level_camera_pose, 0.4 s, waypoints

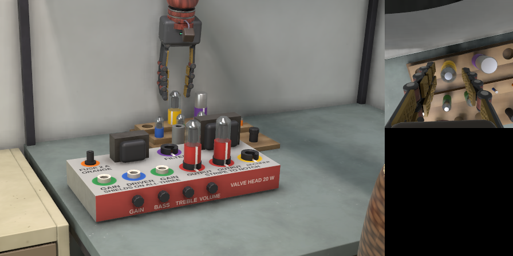R -28 392 1480, -5 99 14, 96 1 29, 46. Base. Camera 505, 1 32 95, 100 -3 0
R493598620495599514596501529046 B500500500

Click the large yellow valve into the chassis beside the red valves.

R493613620495599514596500529022
